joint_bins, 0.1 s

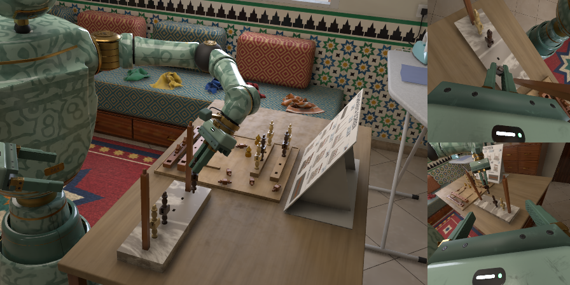R joints 89 76 -83 131 -69 27 -42, 462 -157 264, 36 87 -33, 93 -38 0, 110. L joints 98 52 -94 86 -82 93 -111, 517 202 161, -22 -55 -81, -93 36 0, 13. Torso joints 281. Base. Camera 1219 -505 752, -60 66 -46, 72 69 6

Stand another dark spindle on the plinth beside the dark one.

128 128 128 128 128 128 128 255 126 118 125 127 125 132 115 0 128 128 128 128
